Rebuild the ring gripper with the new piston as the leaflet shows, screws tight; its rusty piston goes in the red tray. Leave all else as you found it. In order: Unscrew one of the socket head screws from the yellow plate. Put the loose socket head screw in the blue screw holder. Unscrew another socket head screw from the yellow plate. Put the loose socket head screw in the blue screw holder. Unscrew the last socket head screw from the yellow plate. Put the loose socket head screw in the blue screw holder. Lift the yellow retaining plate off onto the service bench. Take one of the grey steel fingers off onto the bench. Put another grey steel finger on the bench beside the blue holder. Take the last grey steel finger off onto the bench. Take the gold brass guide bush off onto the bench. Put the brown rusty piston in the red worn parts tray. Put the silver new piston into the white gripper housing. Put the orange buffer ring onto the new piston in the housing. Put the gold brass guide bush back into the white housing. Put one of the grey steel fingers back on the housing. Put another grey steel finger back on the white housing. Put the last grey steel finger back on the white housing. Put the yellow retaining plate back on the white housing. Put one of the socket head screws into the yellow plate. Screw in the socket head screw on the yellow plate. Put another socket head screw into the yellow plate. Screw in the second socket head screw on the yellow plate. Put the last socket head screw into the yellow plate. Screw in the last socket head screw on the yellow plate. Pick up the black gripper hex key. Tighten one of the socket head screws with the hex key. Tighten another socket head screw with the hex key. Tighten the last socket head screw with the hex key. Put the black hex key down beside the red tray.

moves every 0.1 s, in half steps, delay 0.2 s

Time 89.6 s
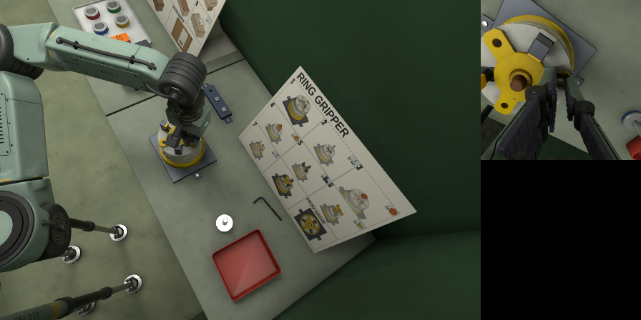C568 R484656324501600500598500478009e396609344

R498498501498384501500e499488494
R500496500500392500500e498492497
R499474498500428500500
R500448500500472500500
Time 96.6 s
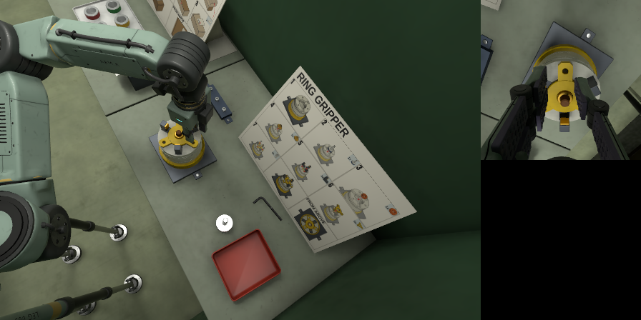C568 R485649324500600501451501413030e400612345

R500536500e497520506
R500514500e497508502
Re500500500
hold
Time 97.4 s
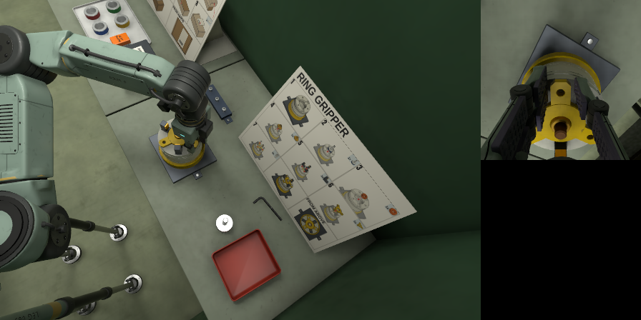C568 R485660323500600500452500413030e399616347

hold
hold
hold
hold
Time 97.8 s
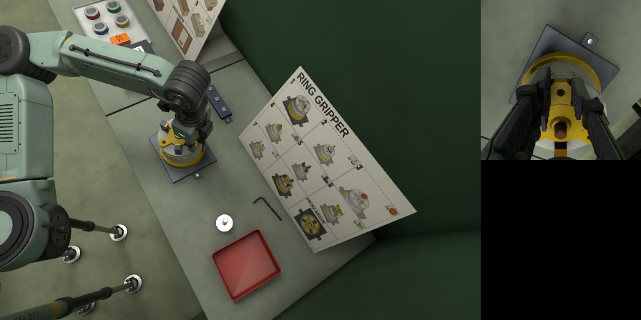C568 R485660323500600500452500413022e399616347

hold
R500486500
R500462500
R503440498e507468489
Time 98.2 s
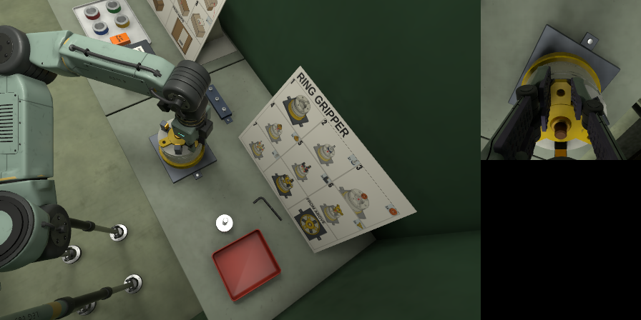C568 R485659323500600500452500413022e399615347

R506426494e515462486
R520434486e528464488
R536464474e543474491
R557496459e563482493
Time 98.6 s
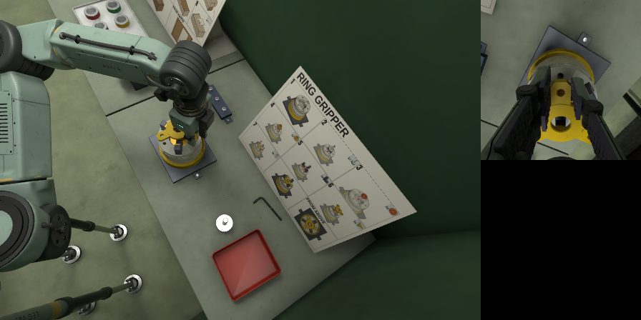C568 R487645322500600500452500412022e402608344

R573524446e578492494
R585540439e590498491
R588546437e592502487
R586550438499500498500e593508485
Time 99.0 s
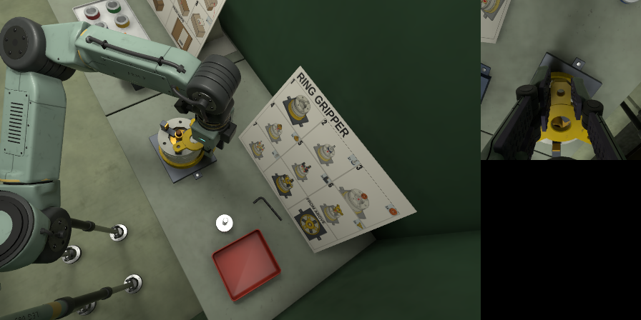C568 R501648311499600500452500413022e419606342

R582556438e590520484
R568564451e583552495
R546574468
R525582483
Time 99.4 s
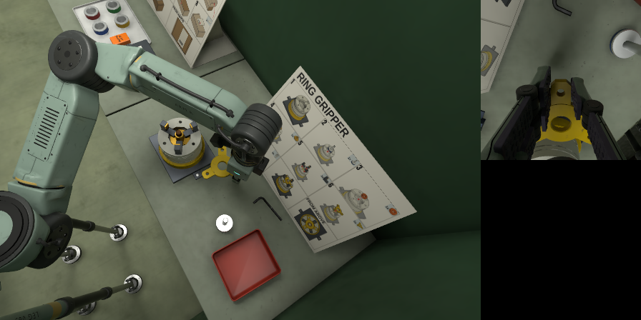C568 R518660299499600500451500413022e439611339

R509584492
R501572497
R498554501e500524507
R498532501e499510503
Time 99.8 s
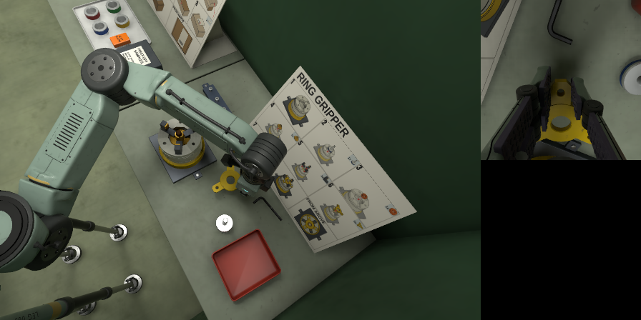C568 R522677296500600500451500413022e444621341

R498514501
hold
hold
hold
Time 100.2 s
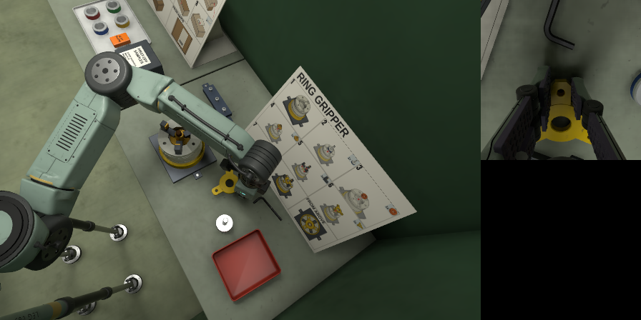C568 R522682296500600500452500413022e443623342

R500500500
R500502500
R500506500
R500510500
R500512500
R499510498
